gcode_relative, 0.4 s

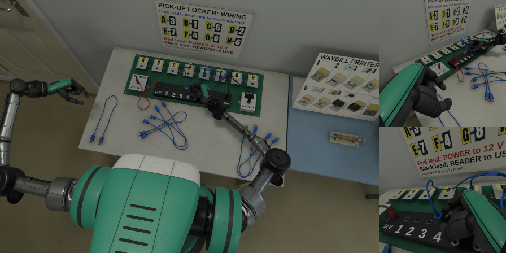R 624 3 50, 11 81 -58, 99 -4 13, 0, tips 18 39 123, 16 60 125, 7 45 62, -10 43 56, -22 42 51. L 422 431 215, -19 -58 -79, -92 38 -6, 9, tips 15 -29 124, 15 -64 126, 7 -43 74, -10 -40 66, -21 -39 59. Base. Camera 98 -89 1061, 31 6 -95, 17 -98 0

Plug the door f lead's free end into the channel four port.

T1 G91 G1 X2.4 Y-0.1 Z1.9 A0.5 B2.9 C-0.5 S0.0
T2 G91 G1 X0.0 Y0.0 Z0.0 A0.0 B0.0 C0.0 S9.4
